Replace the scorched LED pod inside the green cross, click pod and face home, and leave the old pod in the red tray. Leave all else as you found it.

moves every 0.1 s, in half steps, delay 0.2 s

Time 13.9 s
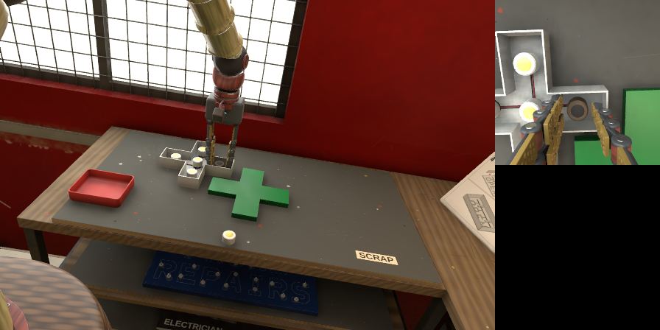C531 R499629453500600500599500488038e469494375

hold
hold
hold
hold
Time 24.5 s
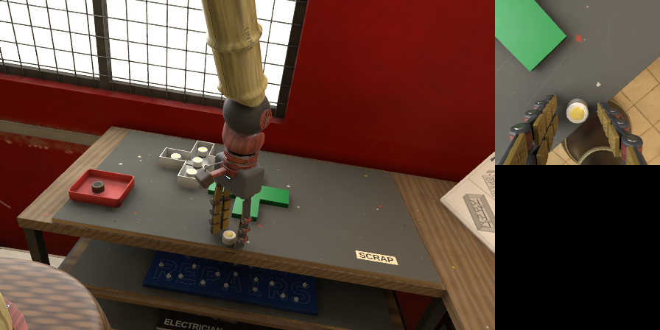C531 R509633386499600500568500426053e477472344

R499498498500498500460
R497498499499500498460
R497496499
R497494499500500500460
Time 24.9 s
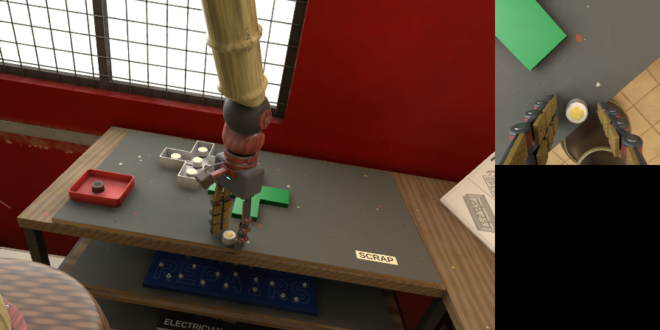C531 R509633386499600500568500427053e477472344

R497496499500500500460
R499498498502500499463
hold
hold
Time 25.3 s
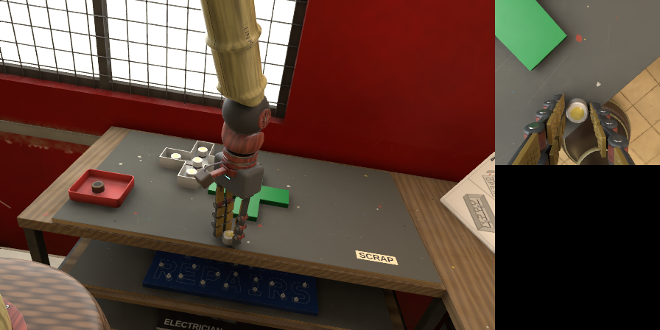C531 R509633386500600499568500427033e477472344

hold
hold
hold
R497482499
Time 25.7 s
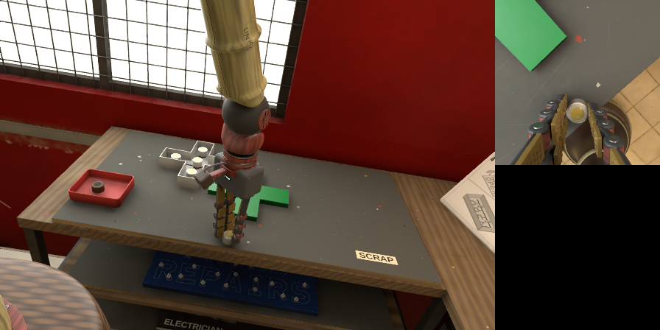C531 R509633386500600500568500427026e477472344

R497464499
R498446501500498500500
R497440503500494500500
R494450521500490500500
